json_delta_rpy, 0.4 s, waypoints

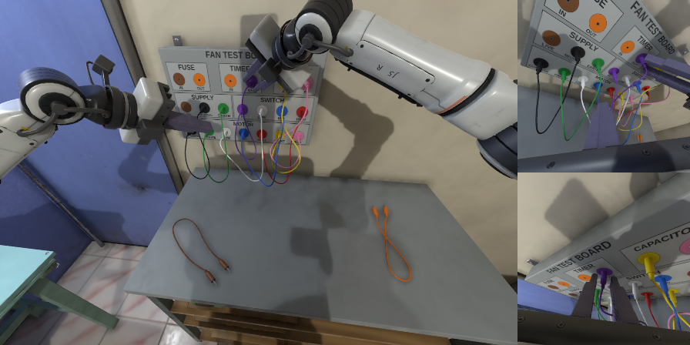R 688 16 366, 76 41 -50, -8 -71 -70, 26. L 588 132 287, 64 -59 -50, -9 -70 71, 0. Base. Head 0 40. Camera 155 0 503, 77 0 -64, 0 -100 0

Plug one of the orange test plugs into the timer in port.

{"right": {"position": {"x": -12.5, "y": -6.5, "z": 7.8}, "rotation": {"roll": 0.1, "pitch": -0.2, "yaw": -0.3}}, "left": {"position": {"x": -4.5, "y": -2.9, "z": 1.9}, "rotation": {"roll": -0.5, "pitch": 2.0, "yaw": 1.0}, "grip": 0.31}, "base": {"forward": 0.1, "left": 0.1, "turn_left": 0.0}}
